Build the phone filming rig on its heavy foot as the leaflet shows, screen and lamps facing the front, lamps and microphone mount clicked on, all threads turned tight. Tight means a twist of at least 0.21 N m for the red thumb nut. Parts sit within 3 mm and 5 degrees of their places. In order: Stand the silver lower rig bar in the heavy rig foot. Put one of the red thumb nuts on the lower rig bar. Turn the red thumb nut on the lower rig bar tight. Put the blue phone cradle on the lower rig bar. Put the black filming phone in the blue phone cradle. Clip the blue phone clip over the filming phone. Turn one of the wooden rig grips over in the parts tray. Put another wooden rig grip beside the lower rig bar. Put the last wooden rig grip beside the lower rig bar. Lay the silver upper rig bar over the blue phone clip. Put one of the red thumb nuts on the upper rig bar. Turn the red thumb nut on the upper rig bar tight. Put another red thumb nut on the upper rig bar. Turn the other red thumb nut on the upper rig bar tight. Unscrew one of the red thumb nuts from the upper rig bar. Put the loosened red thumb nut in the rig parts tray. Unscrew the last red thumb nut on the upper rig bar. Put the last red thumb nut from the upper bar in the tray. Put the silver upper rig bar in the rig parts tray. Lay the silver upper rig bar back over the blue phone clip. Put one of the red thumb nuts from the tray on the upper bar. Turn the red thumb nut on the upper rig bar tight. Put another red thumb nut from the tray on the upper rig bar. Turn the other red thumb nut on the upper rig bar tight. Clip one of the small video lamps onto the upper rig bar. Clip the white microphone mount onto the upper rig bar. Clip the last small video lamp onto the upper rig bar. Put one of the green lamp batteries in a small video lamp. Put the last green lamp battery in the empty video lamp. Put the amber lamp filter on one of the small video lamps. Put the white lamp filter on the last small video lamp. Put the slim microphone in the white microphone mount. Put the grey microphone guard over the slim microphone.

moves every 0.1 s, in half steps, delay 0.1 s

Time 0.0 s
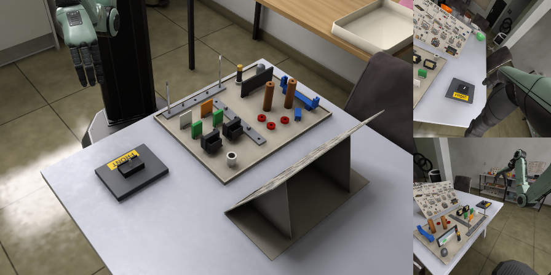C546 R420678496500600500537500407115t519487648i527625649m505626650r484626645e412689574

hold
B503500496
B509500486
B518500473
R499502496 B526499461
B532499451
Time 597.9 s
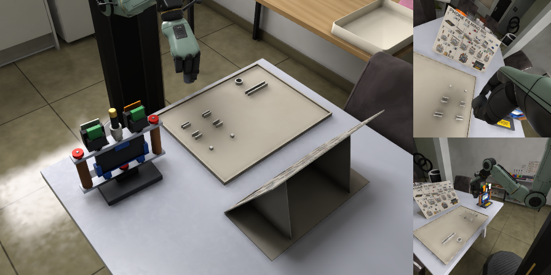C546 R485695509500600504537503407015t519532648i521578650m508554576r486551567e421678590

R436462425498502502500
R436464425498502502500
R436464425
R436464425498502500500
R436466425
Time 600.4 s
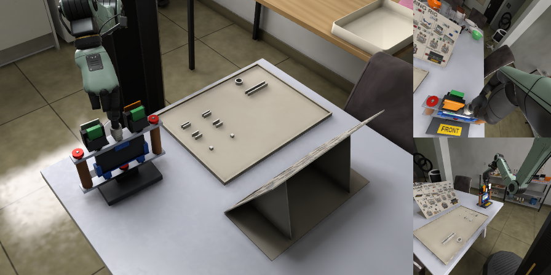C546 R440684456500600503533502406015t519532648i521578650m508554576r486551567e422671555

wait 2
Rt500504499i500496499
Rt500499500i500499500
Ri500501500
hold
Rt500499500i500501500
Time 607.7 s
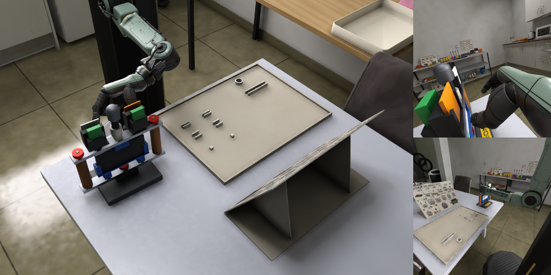C546 R433713470487562423402482502039t519516649i520596650m508552589r486549580e422678588

R503512493
R502504498
hold
hold
R503500491
R506502483
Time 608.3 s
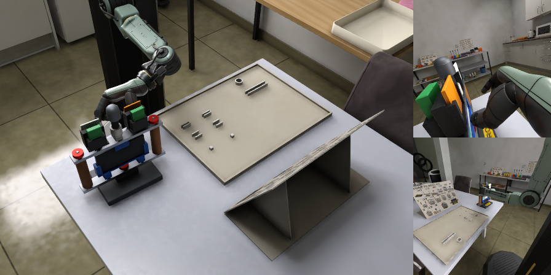C546 R434715469488562423401483502039t519516649i520596650m508552589r486549580e423678586

R502502484
R495502491
R493500495
R495498497
R495498497
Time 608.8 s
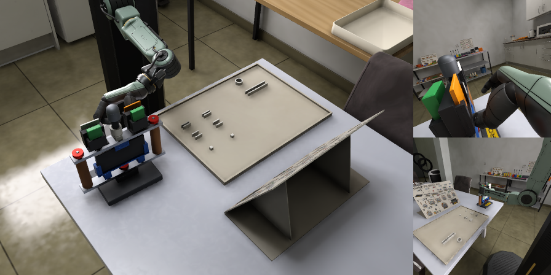C546 R433716466488563423401483502039t519516649i520596650m508552589r486549580e425678584

R495500497
hold
hold
hold
R498500498
R497500496
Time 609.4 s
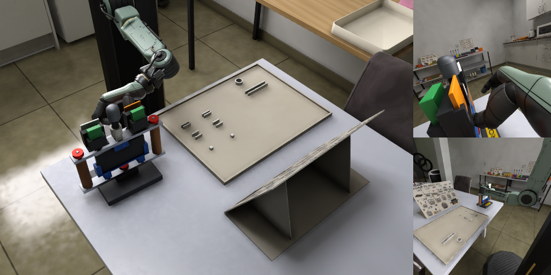C546 R433716465488562423401483502039t519516649i520596650m508552589r486549580e425678584

hold
hold
R498500500
hold
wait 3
R498498512
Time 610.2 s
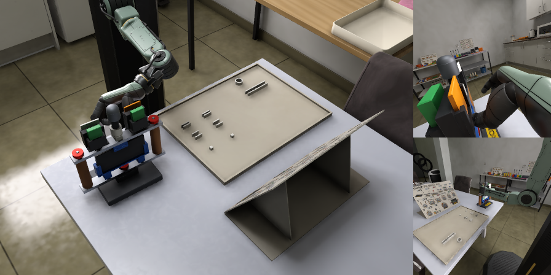C546 R432716465488562423401483502039t519516649i520596650m508552589r486549580e425678584

R494492527502500500500
R500480540508500499500
R512468551514496500500
R526464551516486500500
R536468547518478499500
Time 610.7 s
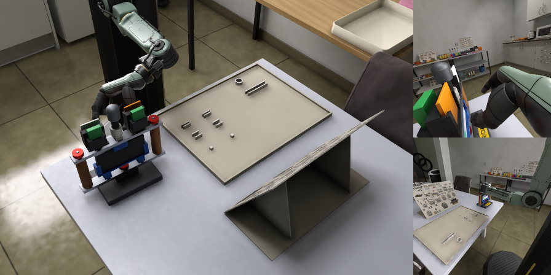C546 R433712474489567426401484500039t519516649i520596650m508552589r486549580e421678590

R541470544518474499500
R543470544518472499500
R543472542518470499500
R543472540516470502500
R544472540517470504500
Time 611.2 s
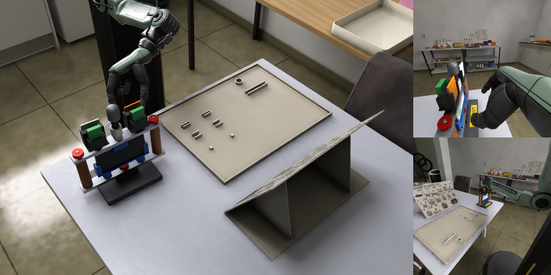C546 R444703487506578438404486474039t519516649i520596650m508552589r486549580e414677598

R547472541517470504500
R545472542517470504500
R544472540517468506500
R544472540517468507500
R546472539517470507500
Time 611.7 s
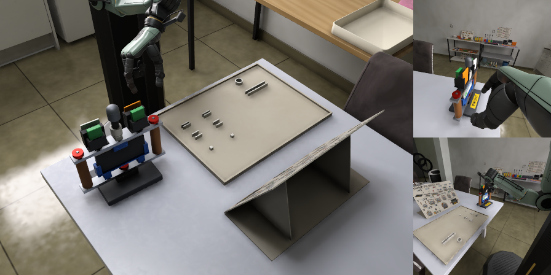C546 R457696499517587454416489447039t519516649i520596650m508552589r486549580e410677600

R544474538515472506500
R537478533513476506500
R528484524509482505500
R519490515507488503500
R509494507504494501500
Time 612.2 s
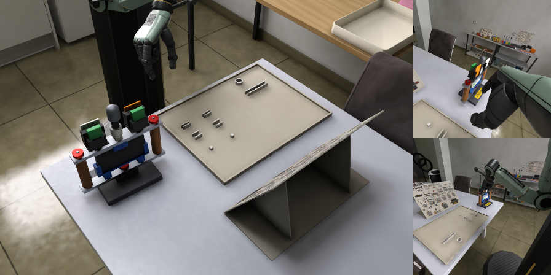C546 R468690509520593470432491428039t519516649i520596650m508552589r486549580e411677597

hold
hold
hold
hold
hold
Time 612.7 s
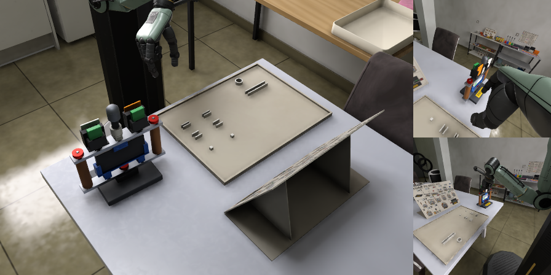C546 R469689510521594472434492426039t519516649i520596650m508552589r486549580e412677597

hold
hold
hold
hold
hold
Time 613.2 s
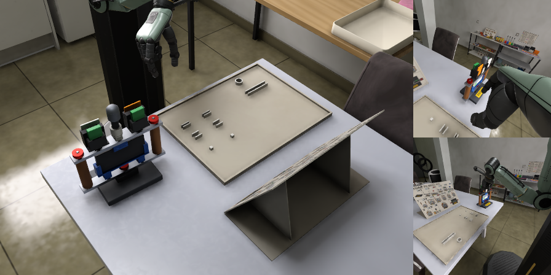C546 R469689510521594472434492426039t519516649i520596650m508552589r486549580e412677597

done
